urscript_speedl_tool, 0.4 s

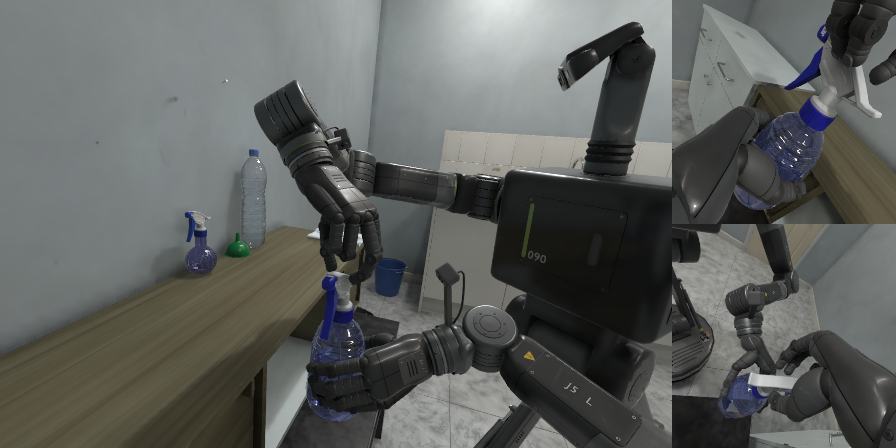R 24 162 411, 1 100 1, 77 0 -63, 30, tips 15 24 124, 24 69 125, 6 70 125, -10 40 66, -21 39 60. L 17 308 417, -76 38 52, 56 0 83, 66, tips 16 -7 124, 21 -87 125, 4 -89 125, -13 -92 121, -28 -89 109. Camera 385, 2 24 97, 100 -7 0

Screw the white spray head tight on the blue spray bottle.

speedl(in_tool([0.002, -0.002, 0.026, -0.01, 0.00, -0.01]), a=5) # right
rq_move(174) # right
set_thumb([0.000, 0.000, 0.000]) # right
set_index([0.000, 0.000, 0.000]) # right
set_middle([0.000, 0.000, 0.000]) # right
set_ring([0.000, 0.000, 0.000]) # right
set_little([0.000, 0.000, 0.000]) # right
speedl(in_tool([0.001, 0.002, 0.001, 0.00, 0.00, 0.00]), a=5) # left
rq_move(119) # left
set_thumb([0.000, 0.000, 0.000]) # left
set_index([0.000, 0.000, 0.000]) # left
set_middle([0.000, 0.000, 0.000]) # left
set_ring([0.000, 0.000, 0.000]) # left
set_little([0.002, 0.003, 0.002]) # left
